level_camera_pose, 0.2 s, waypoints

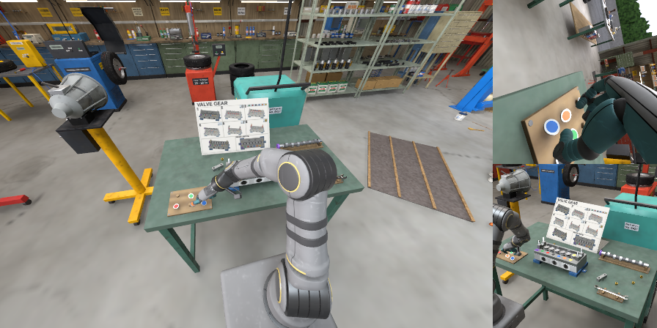R -176 597 393, -29 91 29, -84 -10 -53, 22, tips 14 16 90, 14 63 91, 5 37 62. Base. Camera 653, 0 70 72, 100 0 0
R456649348471591529416490447022t500500500i500500500m500500500 B500500500

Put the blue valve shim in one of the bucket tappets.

R454653349469589535413489451022
